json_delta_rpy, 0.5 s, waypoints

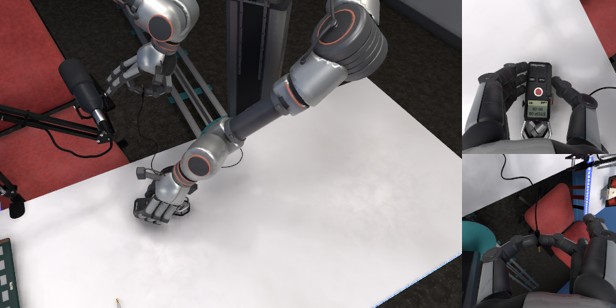R 465 -108 185, 28 -42 -86, 48 -72 51, 1, tips 0 -11 128, 23 77 145, 0 7 130, -23 78 145. L 670 3 31, 29 -58 -76, -89 -45 0, 41, tips 0 30 145, 23 -26 146, 0 -29 147, -23 -29 146. Base. Camera 969 348 757, -57 -24 -79, -39 92 0

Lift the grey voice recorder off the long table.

{"right": {"position": {"x": 0.5, "y": -0.3, "z": 0.6}, "grip": 0.00, "thumb": {"thumb_x": 0.0, "thumb_y": 7.1, "thumb_z": -3.3}, "index": {"index_x": 0.0, "index_y": 0.1, "index_z": -0.1}, "middle": {"middle_x": 0.0, "middle_y": -14.9, "middle_z": -10.1}, "ring": {"ring_x": 0.0, "ring_y": -0.1, "ring_z": 0.0}}, "left": {"position": {"x": -0.6, "y": 0.1, "z": -0.1}, "rotation": {"roll": 0.0, "pitch": 0.2, "yaw": -0.1}, "grip": 0.38, "thumb": {"thumb_x": 0.0, "thumb_y": 3.6, "thumb_z": 0.1}, "index": {"index_x": 0.0, "index_y": -4.6, "index_z": 0.0}, "middle": {"middle_x": 0.0, "middle_y": -3.9, "middle_z": -0.2}, "ring": {"ring_x": 0.0, "ring_y": -3.8, "ring_z": -0.1}}, "base": {"forward": 0.0, "left": 0.0, "turn_left": 0.1}}
